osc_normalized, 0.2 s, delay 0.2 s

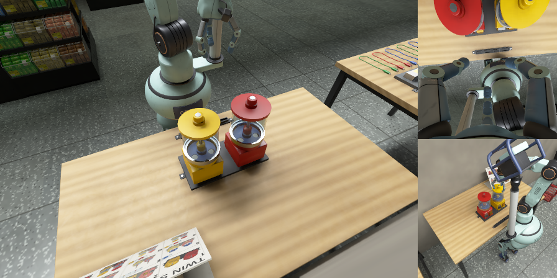R 231 69 429, 1 1 -100, -59 -81 -1, 74, tips 0 -45 147, 39 22 147, -39 23 146. Base. Camera 793 -185 718, -61 24 -76, 39 92 -3

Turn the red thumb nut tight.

[-0.016, -0.008, -0.031, 0.000, 0.000, 0.000, -0.27, 0.000, 0.000, 0.000, 0.000, 0.000, 0.000, 0.000, 0.000, 0.000, 0.000, 0.000, 0.000]
